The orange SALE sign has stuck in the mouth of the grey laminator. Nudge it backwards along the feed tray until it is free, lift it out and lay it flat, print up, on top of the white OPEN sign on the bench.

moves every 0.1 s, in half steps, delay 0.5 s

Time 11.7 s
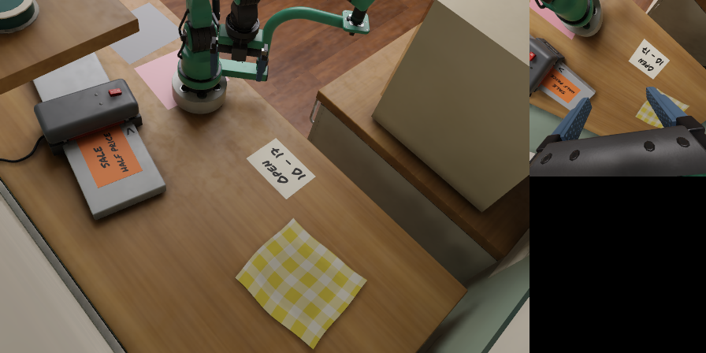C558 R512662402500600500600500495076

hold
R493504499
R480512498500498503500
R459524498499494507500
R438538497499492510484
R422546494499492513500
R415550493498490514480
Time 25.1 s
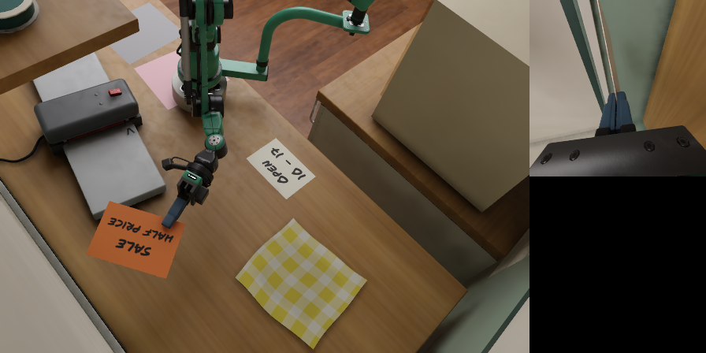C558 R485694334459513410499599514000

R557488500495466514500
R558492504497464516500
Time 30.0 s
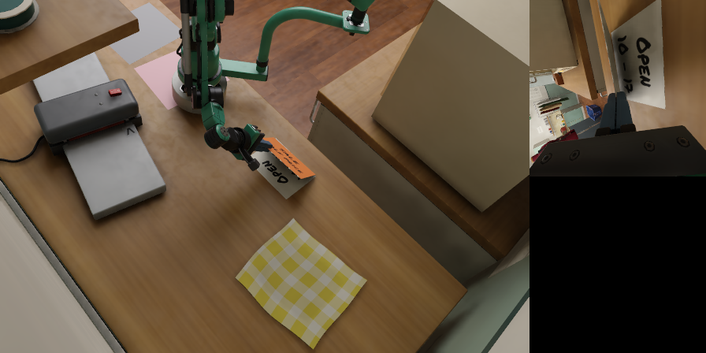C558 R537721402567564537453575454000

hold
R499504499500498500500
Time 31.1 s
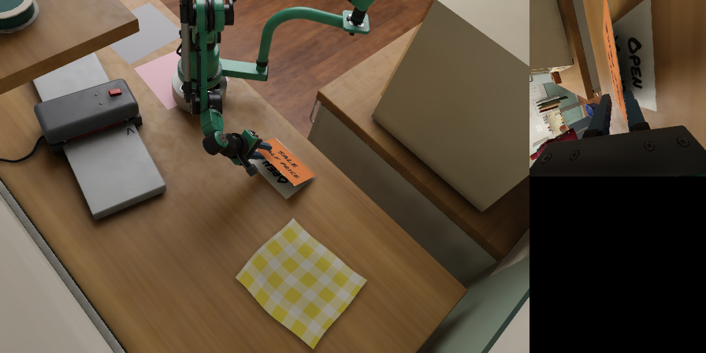C558 R535725401565565539453575453018

R485504487
R487500485
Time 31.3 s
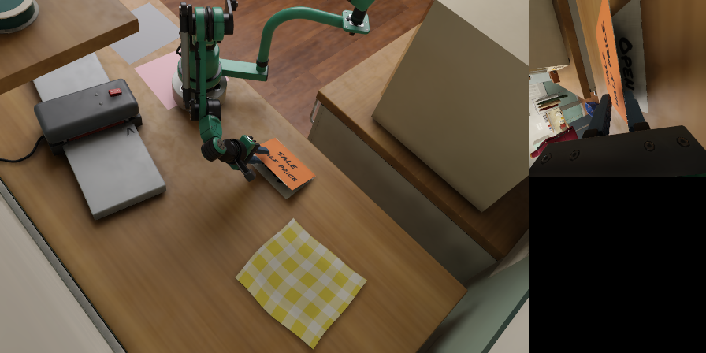C558 R534729400564565540453575453018

R489500488
R491500492
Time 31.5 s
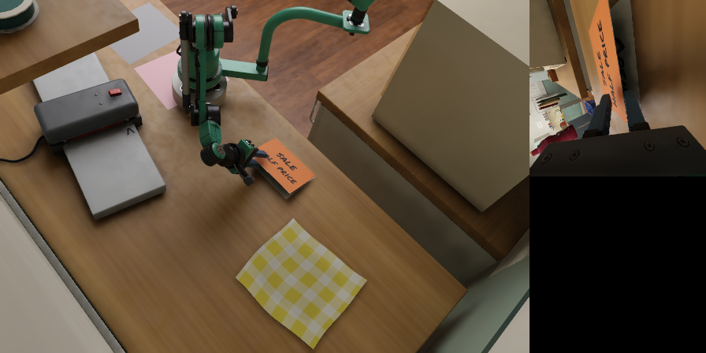C558 R533731399564565542453575454018

R496500496
hold
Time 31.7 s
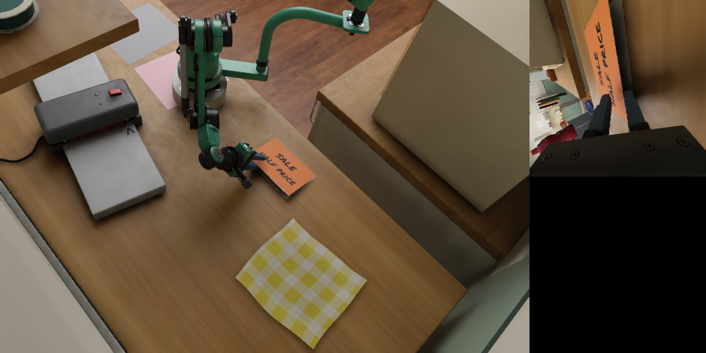C558 R532732398563565542453575454018

hold
R499492499500500500515
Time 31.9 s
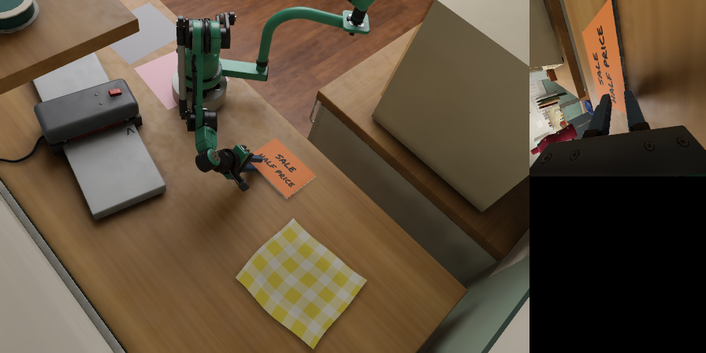C558 R531732397563565542453575454018

R493482496500500500540
R488468492500500500540
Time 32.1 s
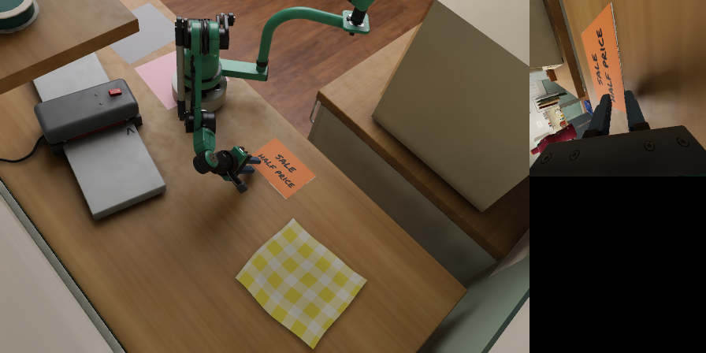C558 R530732396563565542453575454018

R485456489500500500540
R484452488500500500540
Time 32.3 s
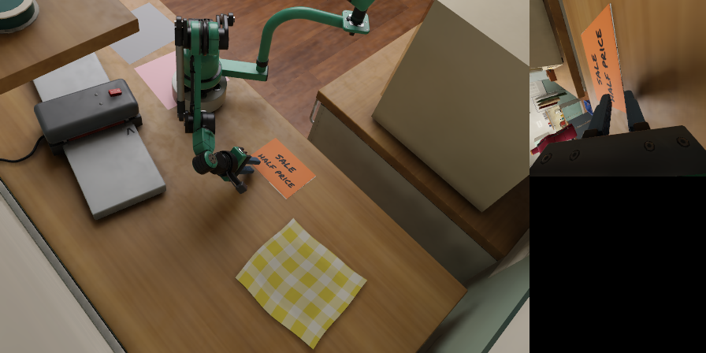C558 R530732396563565542453575454018

R484452491500500500526
R488464492
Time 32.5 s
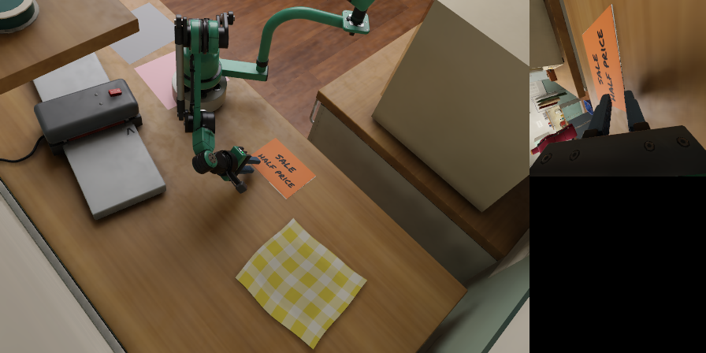C558 R529731395563565542453575454018

R491478495
R497490497
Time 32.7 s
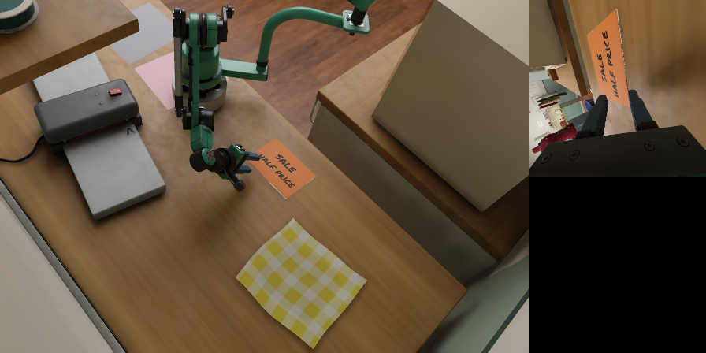C558 R527726394563565542453575454050

R499496499
hold
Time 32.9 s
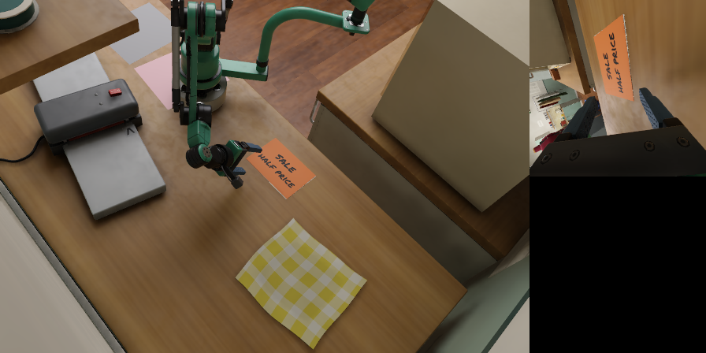C558 R525721393563565542453575453058

R500500500
hold
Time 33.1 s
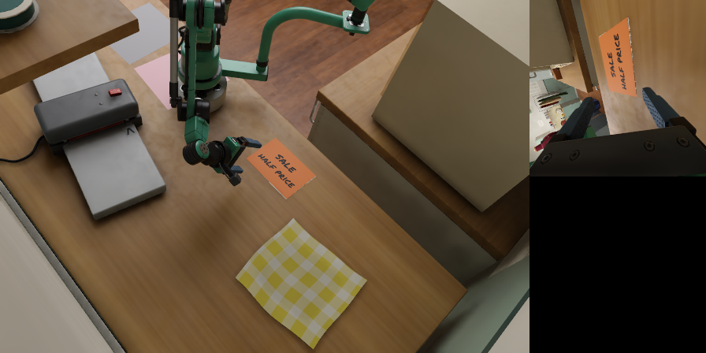C558 R525718392563565542453575453075

hold
hold
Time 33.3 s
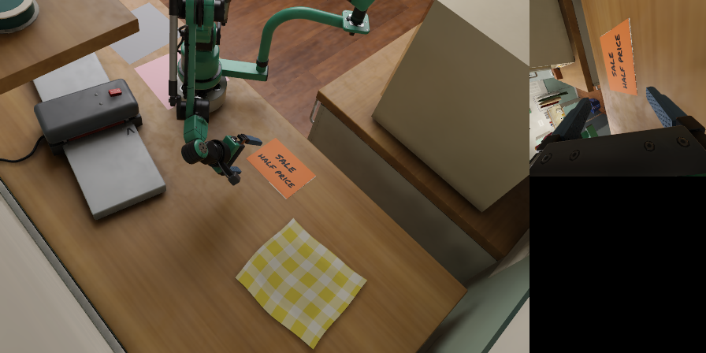C558 R524717392563565542453575453076

hold
hold
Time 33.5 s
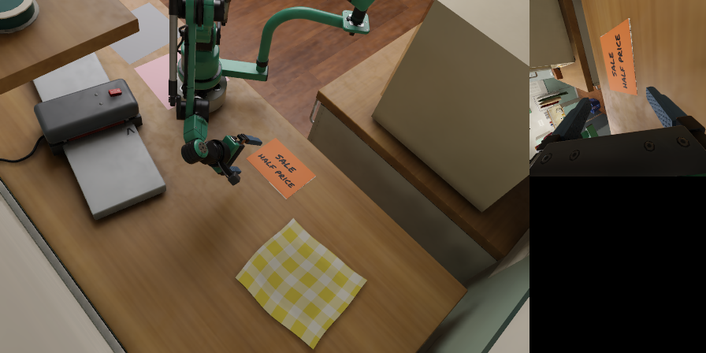C558 R524717392563565542453575453076

hold
hold
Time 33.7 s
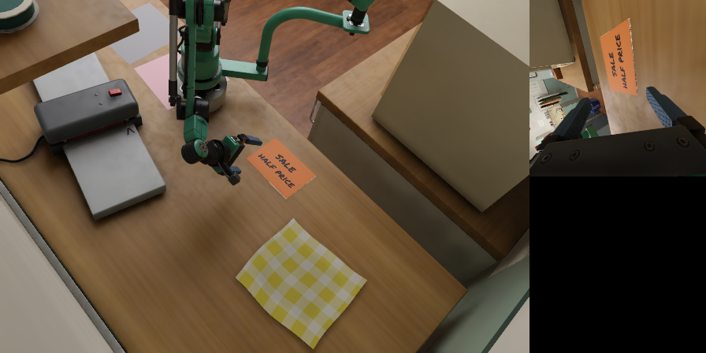C558 R524717392563565542453575453076

hold
hold
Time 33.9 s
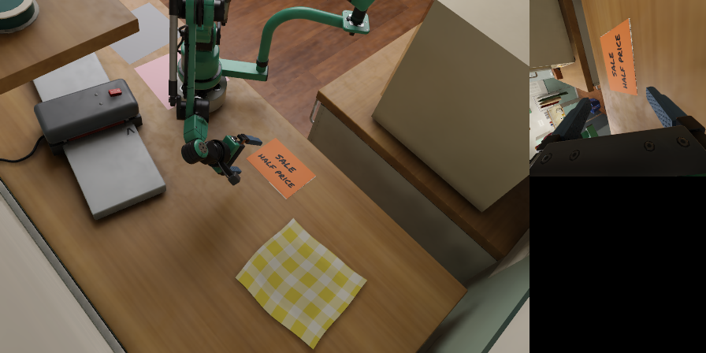C558 R524717392563565542453575453076

hold
hold
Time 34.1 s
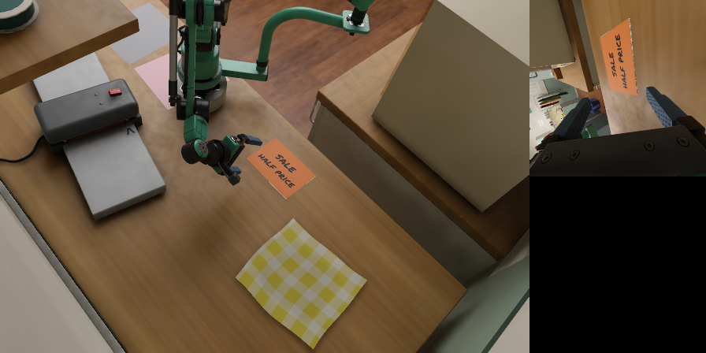C558 R524717392563565542453575453076

done
